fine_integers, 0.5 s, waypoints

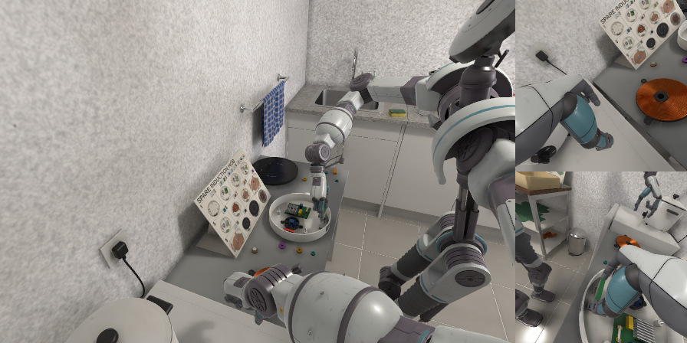R 400 -59 872, -22 -1 -98, 3 100 -1, 34, tips 21 21 153, 21 95 154, 9 55 78. L 521 501 954, 0 0 -100, -95 31 0, 50, tips 21 -10 153, 21 -106 155, 8 -54 93. Base. Camera 301 879 1702, 33 -76 -56, -93 -37 -4
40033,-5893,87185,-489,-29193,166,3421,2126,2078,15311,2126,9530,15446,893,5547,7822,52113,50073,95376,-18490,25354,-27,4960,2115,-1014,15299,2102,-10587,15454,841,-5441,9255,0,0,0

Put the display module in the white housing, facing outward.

40087,-5817,84630,-469,-29235,117,1867,2244,3833,15038,2340,7765,15187,894,5549,7813,52161,50051,95479,-18482,25341,-49,4936,2124,-1044,15299,2104,-10607,15454,843,-5401,9182,-2,-5,3
